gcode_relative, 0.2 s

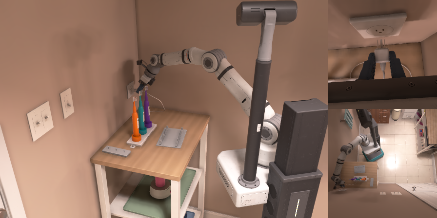R 663 515 175, 27 47 -84, 86 -50 0, 25. Base. Camera -1044 670 884, 89 -15 -44, -18 -98 -2

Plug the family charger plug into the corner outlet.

G91 G1 X2.0 Y4.1 Z1.0 A0.0 B0.0 C0.0 S1.4
